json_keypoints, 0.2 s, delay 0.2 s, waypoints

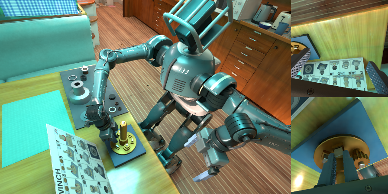R 464 37 68, -29 16 -94, -48 -88 0, 15. L 317 358 253, 29 -18 -94, 50 86 -1, 110. Base. Camera 630 449 772, -45 -57 -68, -83 55 9
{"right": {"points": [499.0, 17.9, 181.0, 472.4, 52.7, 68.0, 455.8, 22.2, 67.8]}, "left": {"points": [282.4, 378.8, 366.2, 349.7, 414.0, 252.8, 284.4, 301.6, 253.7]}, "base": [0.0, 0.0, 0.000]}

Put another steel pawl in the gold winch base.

{"right": {"points": [499.0, 17.8, 171.0, 468.9, 46.3, 57.9, 459.4, 28.7, 57.8]}, "left": {"points": [283.6, 378.2, 366.6, 350.1, 413.9, 252.9, 285.4, 301.1, 254.0]}, "base": [-0.1, 0.2, 0.000]}
